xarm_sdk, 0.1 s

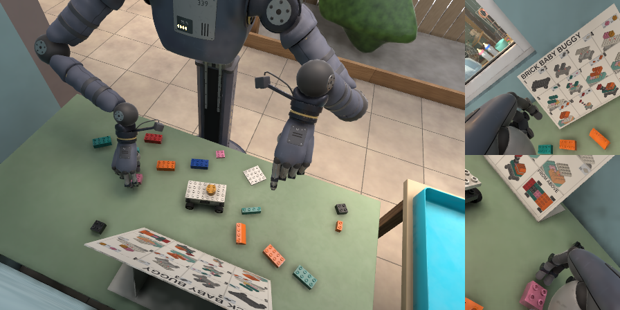R 419 -113 29, 0 0 -100, 96 27 0, 42, tips 15 18 124, 24 75 125, 6 75 125, -10 40 66, -21 39 60. L 444 329 333, 0 0 -100, -100 0 0, 48, tips 15 -4 124, 15 -90 125, 6 -44 74, -10 -40 66, -21 -39 59. Base. Camera 831 290 883, -58 -11 -81, -29 96 8
right.set_servo_cartesian([419.0, -112.7, 29.1, -179.9, 0.0, 105.4])
right.set_gripper_position(376)
right.move_thumb(14.8, 17.7, 124.0)
right.move_index(23.9, 75.1, 125.4)
right.move_middle(6.0, 75.1, 125.2)
right.move_ring(-9.8, 40.4, 66.0)
right.move_little(-21.1, 38.9, 59.7)
left.set_servo_cartesian([444.5, 328.6, 333.2, -180.0, -0.2, -90.0])
left.set_gripper_position(425)
left.move_thumb(14.9, -3.8, 124.2)
left.move_index(14.7, -90.0, 124.8)
left.move_middle(6.2, -43.6, 73.9)
left.move_ring(-10.0, -40.4, 65.5)
left.move_little(-21.4, -39.2, 59.2)
base.move(0.0, 0.0, 0.0)

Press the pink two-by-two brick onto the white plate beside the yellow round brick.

right.set_servo_cartesian([418.2, -112.8, 22.0, -179.9, 0.0, 105.4])
right.set_gripper_position(314)
right.move_thumb(14.7, 20.4, 124.0)
right.move_index(23.9, 70.1, 125.3)
right.move_middle(6.0, 70.1, 125.2)
right.move_ring(-9.8, 40.4, 65.3)
right.move_little(-20.9, 38.8, 59.7)
left.set_servo_cartesian([444.2, 328.6, 333.3, -180.0, -0.2, -90.0])
left.move_thumb(15.1, -4.1, 123.9)
left.move_middle(6.2, -43.6, 73.7)
left.move_ring(-10.1, -40.6, 65.0)
left.move_little(-21.1, -39.2, 59.1)
base.move(0.1, 0.0, 0.0)
